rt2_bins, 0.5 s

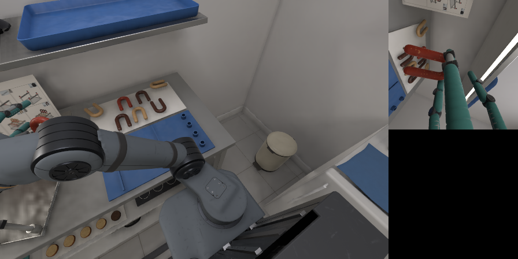R 509 390 308, 90 -30 -31, 42 77 47, 74. Base. Camera 3 130 667, 51 -29 -81, -50 -87 0

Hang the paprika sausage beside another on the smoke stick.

0 128 128 128 128 128 128 116 129 243 128
